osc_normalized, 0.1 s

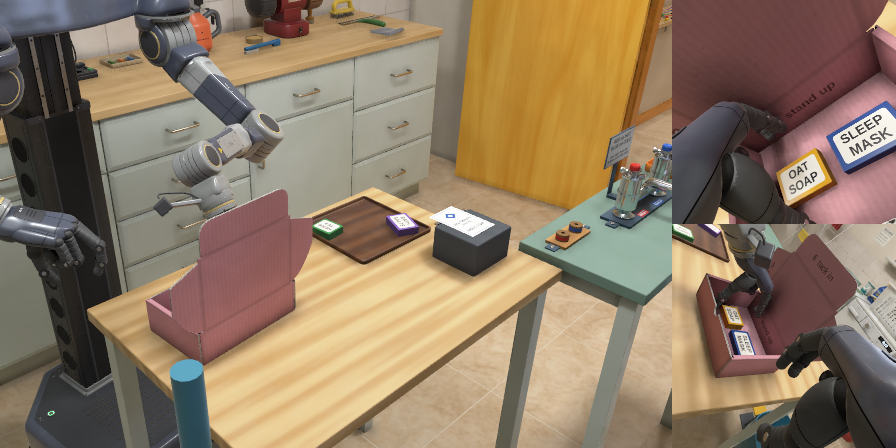R 438 -302 163, 18 19 -97, 67 70 26, 57, tips 15 10 124, 24 83 125, 6 82 125, -10 40 66, -21 39 60. L 550 -58 50, 0 0 -100, -100 6 0, 95, tips 15 8 124, 24 -101 126, 6 -102 125, -10 -40 66, -21 -39 59. Base. Camera 1305 -756 741, -53 70 -48, 79 61 1

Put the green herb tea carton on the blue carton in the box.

[0.000, 0.000, 0.000, 0.000, 0.000, 0.000, -0.18, 0.000, 0.000, 0.000, 0.000, 0.000, 0.000, 0.000, 0.000, 0.000, 0.000, 0.000, 0.000, 0.000, 0.000, 0.000, -0.038, -0.008, 0.110, 0.000, 0.000, 0.000, -0.96, 0.000, 0.000, 0.000, 0.000, 0.000, 0.000, 0.000, 0.000, 0.000, 0.000, 0.000, 0.000, 0.000, 0.000, 0.000, 0.000, 0.000, 0.000]
